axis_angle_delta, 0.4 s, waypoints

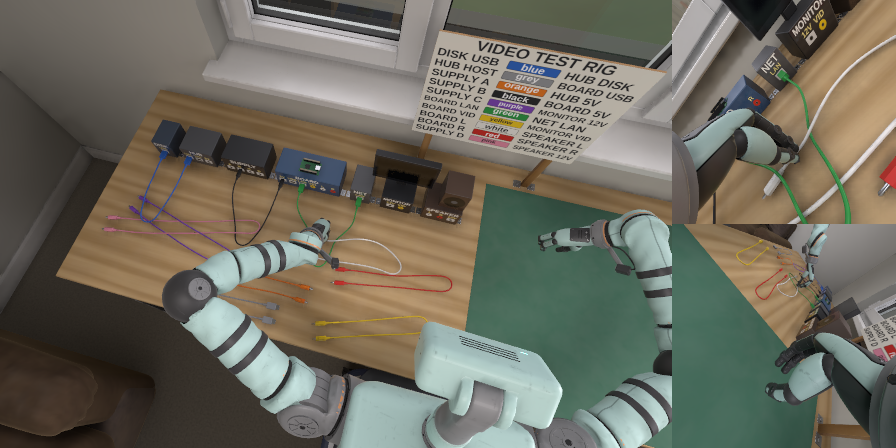R 606 -262 852, 6 0 -100, 0 100 0, 24, tips 13 22 104, 20 58 105, 6 57 105. L 513 326 774, 0 0 -100, -100 2 0, 0, tips 13 -32 106, 20 -40 105, 7 -42 107. Base. Camera 165 187 1792, 36 10 -93, 25 -97 -1

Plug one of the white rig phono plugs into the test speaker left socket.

right position: 0.0 0.0 0.0; gripper: 2.4; thumb: 0.0 0.0 0.0; index: 0.0 0.0 0.0; middle: 0.0 0.1 0.0
left position: 0.3 0.1 0.0; rotation: -0.02 0.01 -1.00 2.5; thumb: 0.0 -1.6 -0.5; index: -0.1 0.3 -0.1; middle: -0.2 0.7 -0.4
base: 0.0 0.0 0.0
